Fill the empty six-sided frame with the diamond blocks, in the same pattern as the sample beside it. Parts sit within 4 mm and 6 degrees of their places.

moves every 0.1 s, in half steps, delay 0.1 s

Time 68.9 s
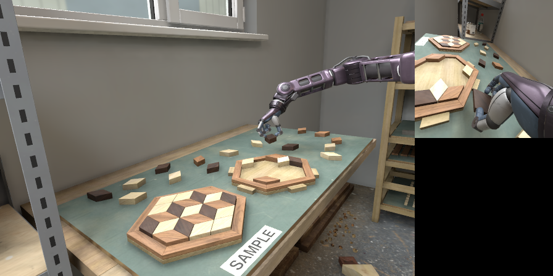C515 R553572493511590457403500476021t513516591i514561592m505537553r491536547l482535543e635517510

R476512391498434499500i501495498m500500501r501500500e400518464
R481522414497442501500t500503499i500496499r500500501l500500501e404522459
R489526444498456499500m500499502r500499502l501500502
R496522471498472499500m500499502r500499502
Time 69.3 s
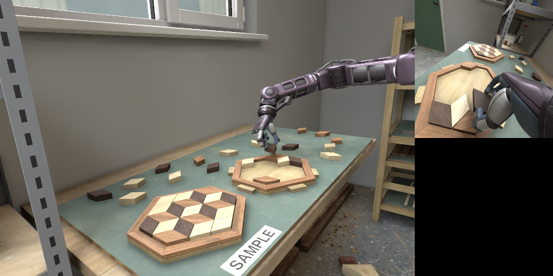C515 R548574471529590466424500435021t514516591i514561592m505538554r492536547l482535543e617520504

R500516491500486500500
R503508499499494502500
hold
hold
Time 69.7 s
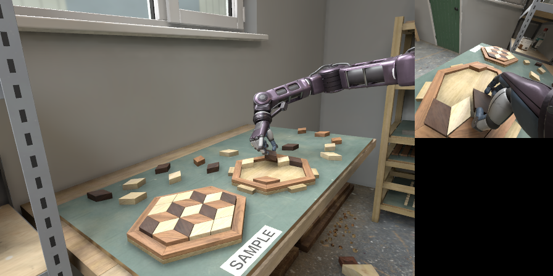C515 R548578467534589470434499425020t514516591i514561592m505537556r492535549l482535545e612523501

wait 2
R505502503
R507506503
R505514503500498500500
R504520502
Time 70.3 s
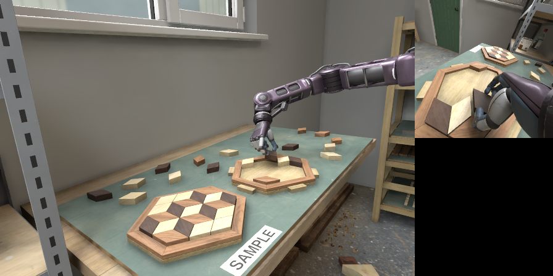C515 R548578467533589470434499425020t514516591i514561592m505537556r492535549l482535545e612523501

R504522502
R505518503
R505512504
R505508504
